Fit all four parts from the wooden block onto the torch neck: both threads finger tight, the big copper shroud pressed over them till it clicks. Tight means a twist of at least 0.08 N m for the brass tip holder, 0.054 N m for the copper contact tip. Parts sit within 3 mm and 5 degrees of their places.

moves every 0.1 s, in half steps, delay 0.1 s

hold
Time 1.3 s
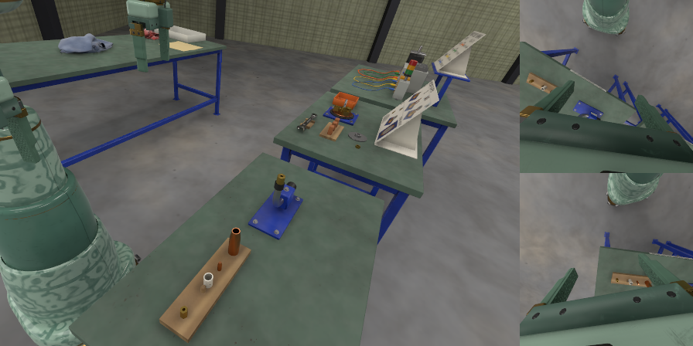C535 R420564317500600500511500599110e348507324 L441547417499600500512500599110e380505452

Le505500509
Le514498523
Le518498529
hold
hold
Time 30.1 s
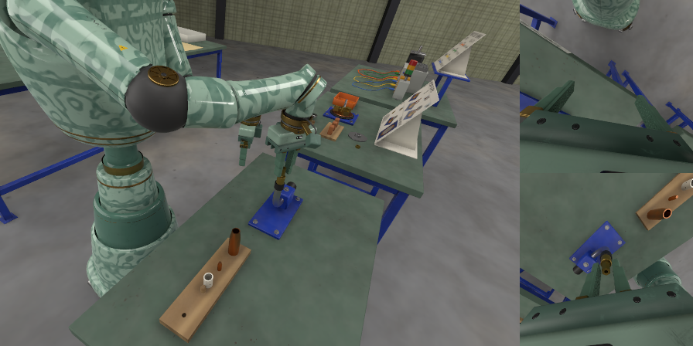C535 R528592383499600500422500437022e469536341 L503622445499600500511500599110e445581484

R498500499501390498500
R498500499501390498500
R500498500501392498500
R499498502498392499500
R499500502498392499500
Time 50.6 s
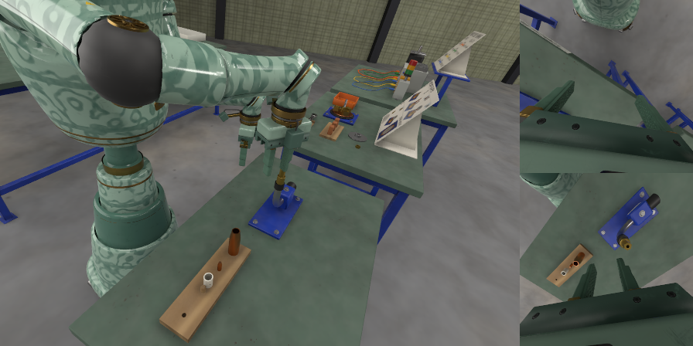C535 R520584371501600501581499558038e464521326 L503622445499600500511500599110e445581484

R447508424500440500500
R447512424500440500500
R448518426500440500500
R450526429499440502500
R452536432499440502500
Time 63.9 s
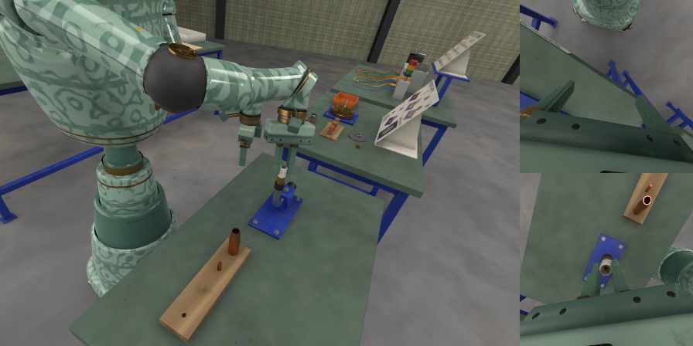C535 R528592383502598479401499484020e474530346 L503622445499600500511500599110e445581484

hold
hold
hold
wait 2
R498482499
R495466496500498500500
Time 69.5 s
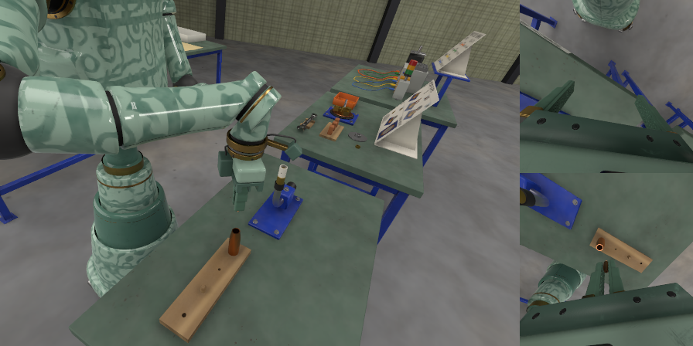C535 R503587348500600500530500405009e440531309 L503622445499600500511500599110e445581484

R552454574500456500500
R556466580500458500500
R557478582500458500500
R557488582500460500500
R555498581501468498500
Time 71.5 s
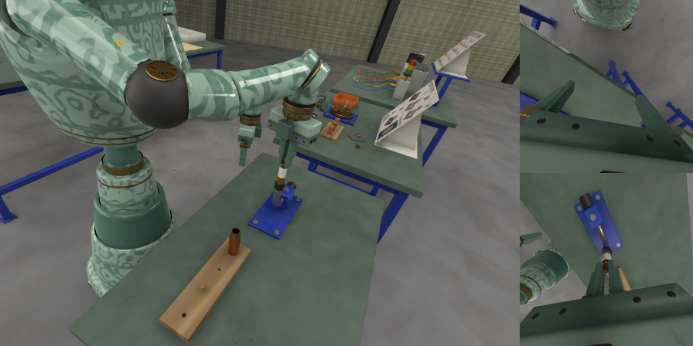C535 R528585383500600500576500435009e469534341 L503622445499600500511500599110e445581484

R499504502
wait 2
R499504502500536500500
R499504502500574500500
R499504502500594500500
R499504502500604500500
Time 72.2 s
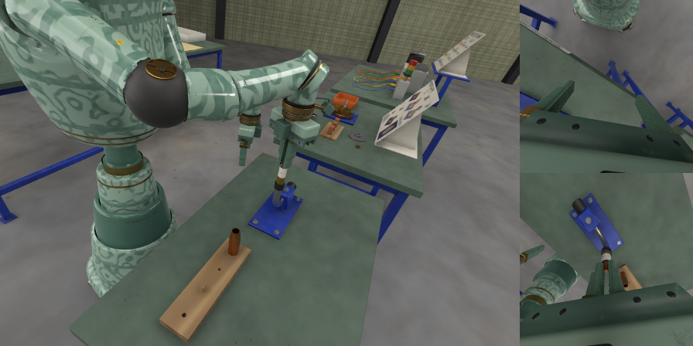C535 R528585383500600500556500417009e470534340 L503622445499600500512500599110e445581484

R499504502500610500500
R499504502500612500500
R500504500502612501500
R500504500502612501500
R500504500499610502500
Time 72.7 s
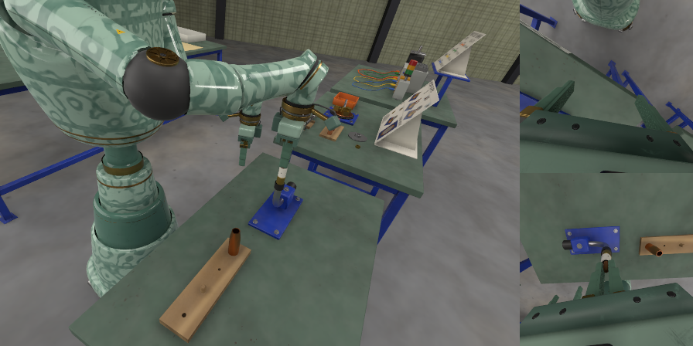C535 R528585383501600500459500409009e470530339 L503622445499600500511500599110e445581484

R500504500499610502500
R500504500500612500500
R500504500500612500500
R500504500500612500500
R500504500500610500500
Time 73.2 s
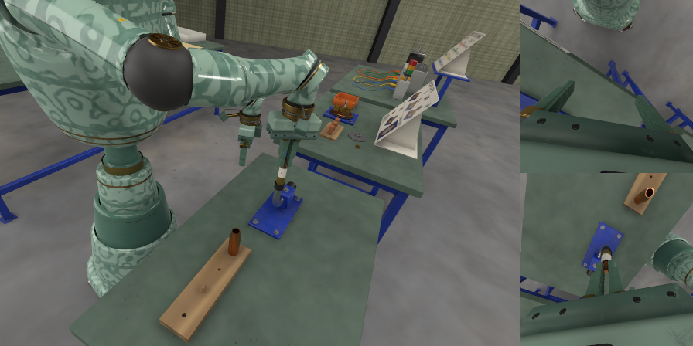C535 R528585383500600500401500489009e471526339 L503622445499600500511500599110e445581484

R500504500502610501500e506478500
R500504500502612501500
R498504499500612500500
R498504499499610502500
R498504499501610503500
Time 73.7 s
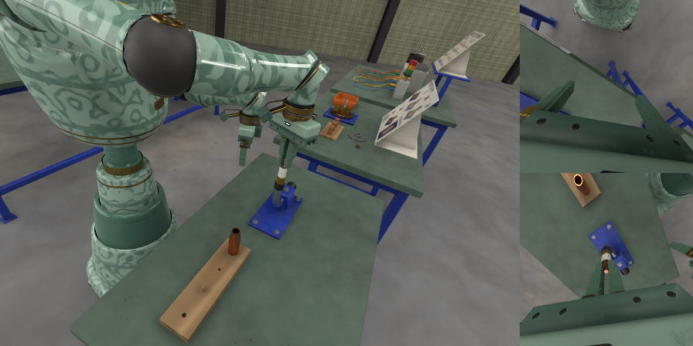C535 R528585383501600500441501580009e472520338 L503622445499600500511500599110e445581484

R498504499500612500500
R498504499500612500500
R498504499500610500500
R498504499500610500500
R498504499502610501500
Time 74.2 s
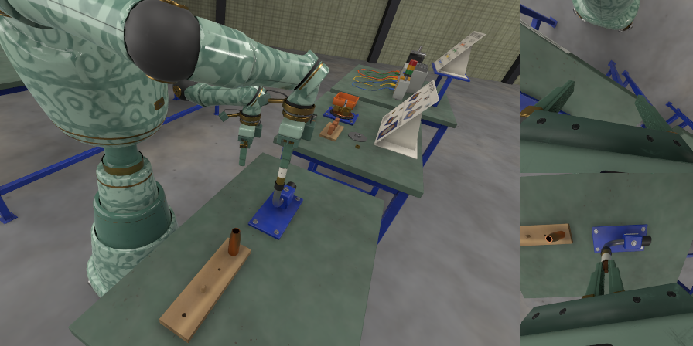C535 R528585383500600500539500592009e473516339 L503622445499600500511500599110e445581484

R498504499502600501500
R498504499499584502510
R498504499499552502500
hold
hold
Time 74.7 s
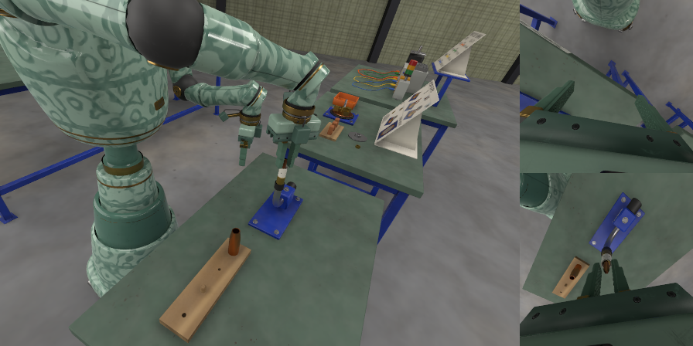C535 R528586383499600500594501535019e474512340 L503622445499600500511500599110e445581484

hold
hold
hold
R499500502500464500500
R499498502501426498500
R500498500501406498500
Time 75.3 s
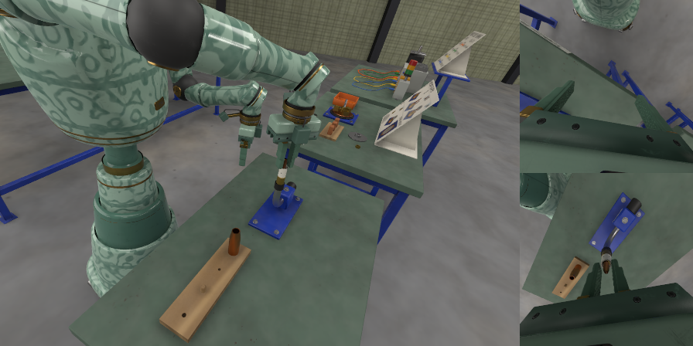C535 R528586383500600500590500544019e474513340 L503622445499600500511500599110e445581484

R498500499500396500500
R498500499500392500500e500512500
R500500500500390500500
R500498500498390499500
R498498499498390499500
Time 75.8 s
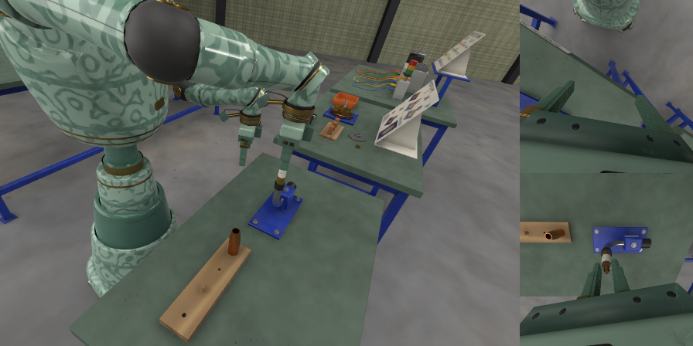C535 R528586383500600500514500599019e473517339 L503622445499600500511500599110e445581484

R497498501500390500500
R499500502500390500500
R500500500500390500500
R499500502500392500500
R500498500500392500500
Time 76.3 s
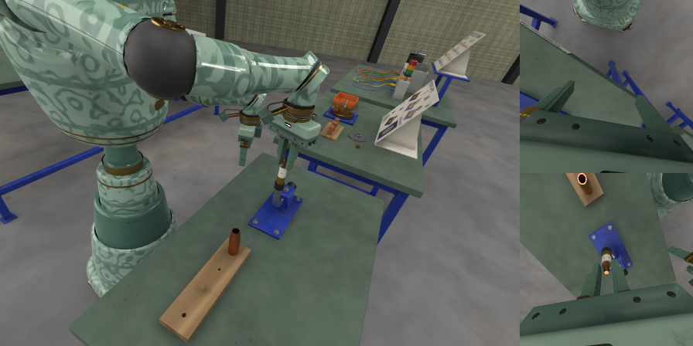C535 R528586383500600500421500562019e472522338 L503622445499600500511500599110e445581484

R500500500500390500500
R499500502501390498500
R497500501501390498500
R498498499500390500500
R500498500500390500500
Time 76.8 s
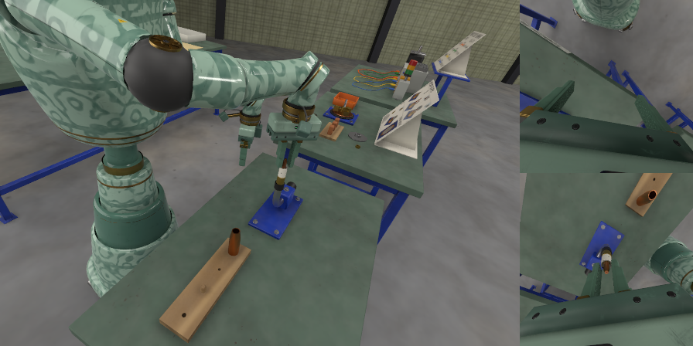C535 R528586383500600500407500464019e471527339 L503622445499600500511500599110e445581484

R500498500501390498500
R497500501499392497500
R499498502498392499500
R500498500500390500500
R500500500500390500500
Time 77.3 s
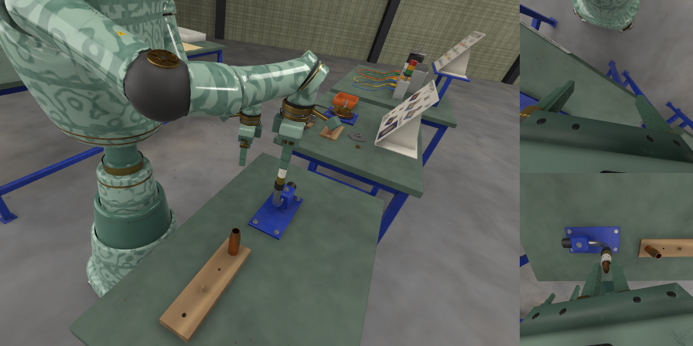C535 R528585383500600500484500401019e470531340 L503622445499600500511500599110e445581484

R497500501500392500500
R497498501500400500500
R500498500501416498500
R500500500500450500500
hold
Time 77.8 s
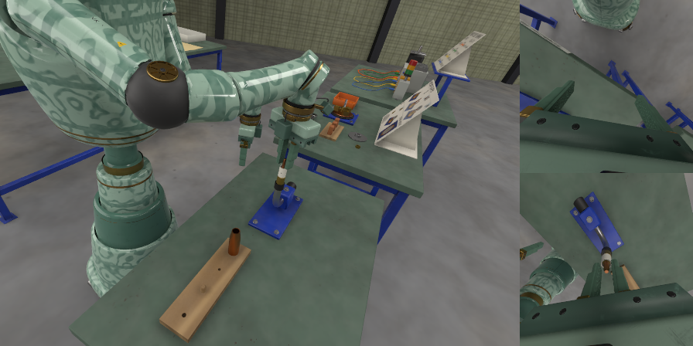C535 R528585383500600500571500430019e469535341 L503622445499600500511500599110e445581484

hold
R500500500500500500488
hold
hold
hold
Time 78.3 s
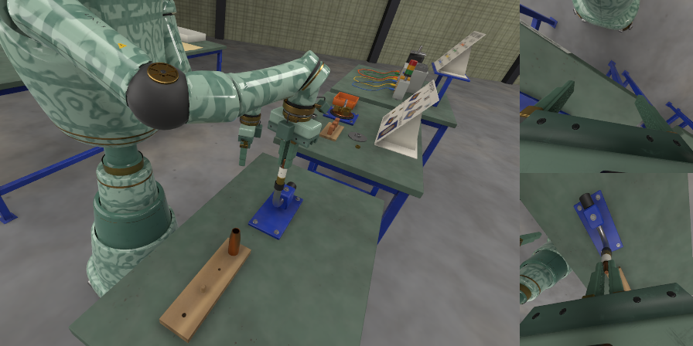C535 R528585383500600500577500436009e470535341 L503622445499600500511500599110e445581484

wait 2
R498498499500536500500
R498498499500574500500
R498498499500596500500
R498498499500606500500
R497498501500608500500
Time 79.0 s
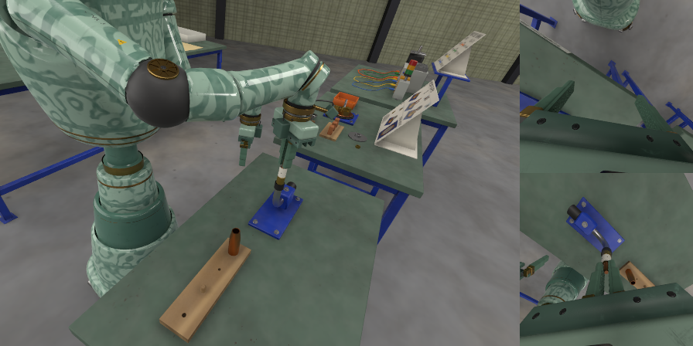C535 R528585383500600500540500408009e470533340 L503622445499600500511500599110e445581484

R497498501500608500500
R497500501500610500500
R497500501499610502500
R497500501499610502500
R497498501500610500500
